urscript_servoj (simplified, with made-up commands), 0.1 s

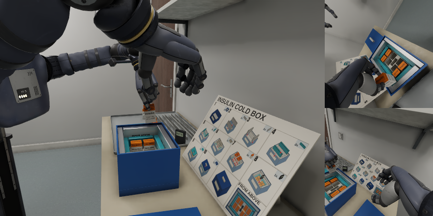R joints 93 35 -44 34 100 -89 -29, 685 -309 370, -5 47 -88, 78 57 26, 44, tips 15 17 124, 21 76 125, 4 76 125, -13 76 121, -27 79 109. L joints 105 27 -94 89 95 -67 -17, 577 45 238, 21 29 -94, -26 94 23, 11, tips 15 -29 124, 15 -64 125, 7 -45 63, -10 -42 56, -22 -41 51. Torso joints 710. Base. Camera 723 -671 435, -12 95 -27, 99 13 2
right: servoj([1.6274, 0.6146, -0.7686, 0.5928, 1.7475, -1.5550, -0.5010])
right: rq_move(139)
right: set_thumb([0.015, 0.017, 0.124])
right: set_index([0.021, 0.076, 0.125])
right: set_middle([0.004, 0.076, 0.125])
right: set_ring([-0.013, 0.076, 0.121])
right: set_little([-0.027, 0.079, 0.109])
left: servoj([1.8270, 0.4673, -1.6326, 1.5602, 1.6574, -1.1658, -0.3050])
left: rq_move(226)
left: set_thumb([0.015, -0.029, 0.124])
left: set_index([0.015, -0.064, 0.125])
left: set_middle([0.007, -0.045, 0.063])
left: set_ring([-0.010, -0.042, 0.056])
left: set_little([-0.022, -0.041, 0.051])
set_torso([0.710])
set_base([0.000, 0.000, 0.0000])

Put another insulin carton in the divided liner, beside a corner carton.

right: servoj([1.6276, 0.6144, -0.7688, 0.5947, 1.7474, -1.5548, -0.4991])
right: rq_move(140)
right: set_thumb([0.015, 0.018, 0.124])
right: set_ring([-0.012, 0.077, 0.121])
left: servoj([1.8126, 0.3356, -1.6679, 1.4974, 1.5680, -1.1549, -0.1516])
left: rq_move(255)
left: set_thumb([0.016, -0.038, 0.122])
left: set_index([0.016, -0.055, 0.123])
left: set_ring([-0.010, -0.042, 0.057])
left: set_little([-0.021, -0.041, 0.051])
